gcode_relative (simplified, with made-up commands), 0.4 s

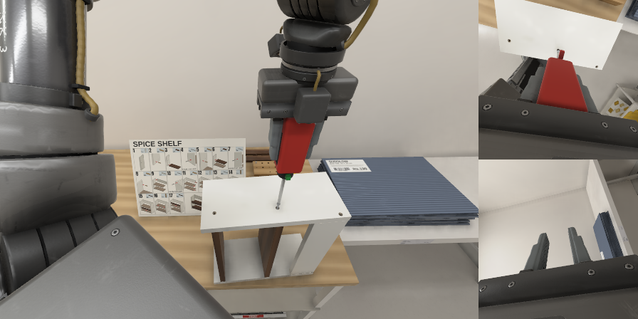R 249 -610 320, 99 -15 0, 0 0 -100, 32. L 361 139 491, 0 0 -100, 66 -76 1, 42. Base. Head 38 42. Camera 115 51 696, 59 46 -67, 61 -79 0

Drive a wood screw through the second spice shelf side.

T2 G91 G1 X0.0 Y0.0 Z0.0 A0.0 B0.0 C0.0 S32.1
